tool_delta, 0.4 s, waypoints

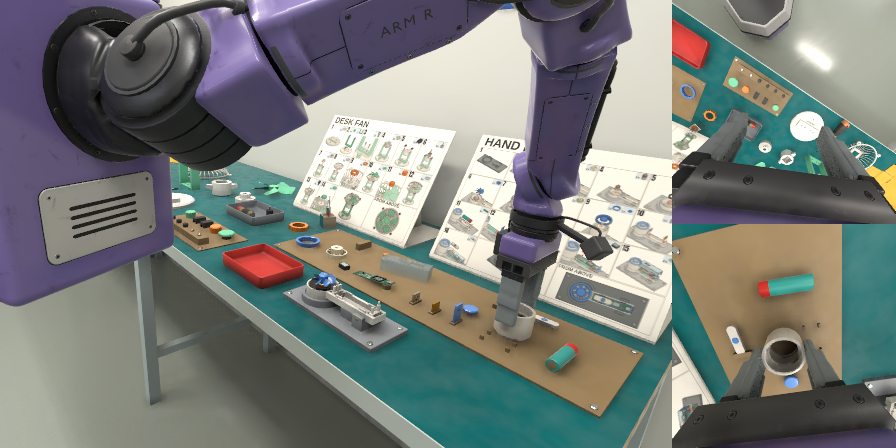R 292 301 566, 0 100 0, -74 0 -68, 53. L -406 13 969, 0 100 0, -91 0 42, 94. Base. Camera 342, 2 31 95, 100 -6 0

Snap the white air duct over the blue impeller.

R477515463500500500489 L500500500 B500500500
